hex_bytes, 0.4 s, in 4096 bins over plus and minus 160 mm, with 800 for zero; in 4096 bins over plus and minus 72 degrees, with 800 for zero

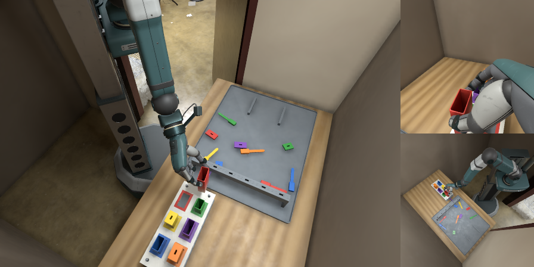R 6 635 306, 65 72 -24, -34 0 -94, 27, tips 15 18 124, 15 76 126, 6 43 70. Base. Camera 828, 0 81 58, 100 0 0

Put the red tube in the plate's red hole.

5439EF80D7B07D6858DFB800800800800800800800800800800800800
